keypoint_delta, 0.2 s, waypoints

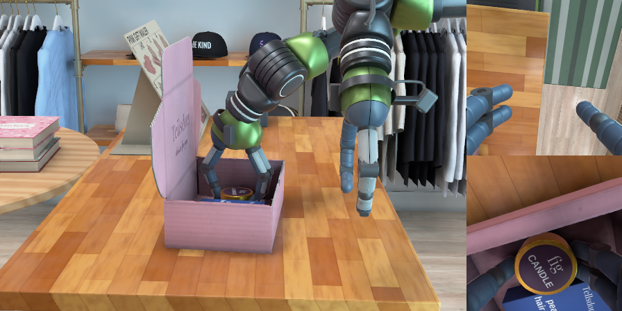R 6 397 1170, 0 100 0, 94 0 -35, 49, tips 0 -33 145, 12 33 147, -12 33 146. L 156 274 823, 0 100 0, -5 0 -100, 64, tips 0 41 145, 12 -40 147, -12 -40 146. Base. Camera 422, 0 27 96, 100 0 0

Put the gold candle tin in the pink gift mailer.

R500499500495500501503500498t500498500i500502500m500501500 L500500501500499504500499495t500498500i500500500m500500500 B500500500
